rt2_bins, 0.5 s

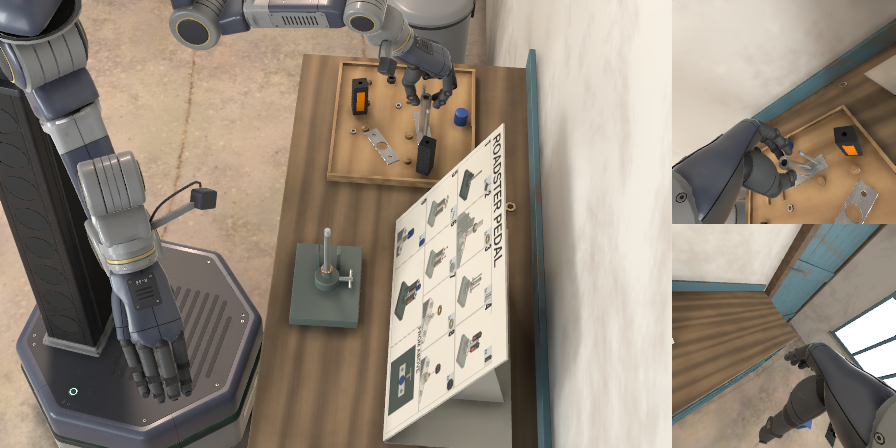R 341 -500 312, 0 0 -100, 58 -82 0, 96, tips 15 -12 123, 21 106 124, 4 106 125, -13 107 122, -28 104 102. L 539 233 88, 0 1 -100, -95 -31 0, 20, tips 15 -29 124, 24 -64 125, 6 -64 125, -10 -40 66, -22 -39 59. Base. Camera 715 -1166 1524, -14 60 -79, 97 25 1

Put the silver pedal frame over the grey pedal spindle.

0 128 128 128 128 128 128 0 128 128 128 128 128 128 128 128 128 128 128 128 128 128 128 128 128 128 128 128 128 219 128 129 128 128 133 128 128 134 128 128 128 128 128 128 128 128 128 128
